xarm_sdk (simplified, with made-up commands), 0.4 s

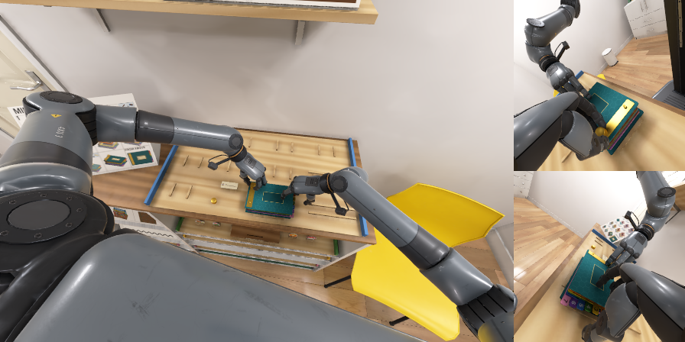R 456 -11 59, 0 15 -99, -1 99 15, 47, tips 17 3 123, 27 90 125, 6 44 75, -13 40 67. L 457 154 69, 0 1 -100, 11 99 1, 13, tips 17 -32 123, 25 -61 125, 6 -61 125, -14 -43 56. Base. Head 19 56. Camera 115 23 705, 53 18 -83, 32 -95 0
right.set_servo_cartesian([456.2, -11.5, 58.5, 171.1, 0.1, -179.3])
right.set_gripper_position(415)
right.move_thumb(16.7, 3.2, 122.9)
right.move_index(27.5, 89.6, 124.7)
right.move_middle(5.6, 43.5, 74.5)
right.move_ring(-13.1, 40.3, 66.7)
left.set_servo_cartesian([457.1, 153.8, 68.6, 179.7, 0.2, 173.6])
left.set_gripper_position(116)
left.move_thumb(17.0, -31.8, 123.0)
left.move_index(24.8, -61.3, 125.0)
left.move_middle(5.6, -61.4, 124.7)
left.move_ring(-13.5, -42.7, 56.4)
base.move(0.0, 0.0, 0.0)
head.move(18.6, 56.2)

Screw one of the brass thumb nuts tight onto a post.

right.set_servo_cartesian([456.7, -13.5, 53.1, 172.1, 0.1, -179.3])
right.set_gripper_position(394)
right.move_thumb(17.0, 3.6, 122.3)
right.move_index(26.5, 85.6, 125.1)
right.move_middle(5.6, 43.3, 74.8)
right.move_ring(-13.1, 40.6, 66.7)
left.set_servo_cartesian([460.5, 152.4, 69.1, 180.0, -0.1, 147.4])
left.set_gripper_position(1)
left.move_thumb(17.6, -48.2, 117.5)
left.move_index(24.1, -48.0, 120.1)
left.move_middle(5.6, -53.6, 121.3)
left.move_ring(-13.4, -42.8, 56.4)
base.move(0.1, 0.0, -0.1)
head.move(18.7, 56.1)
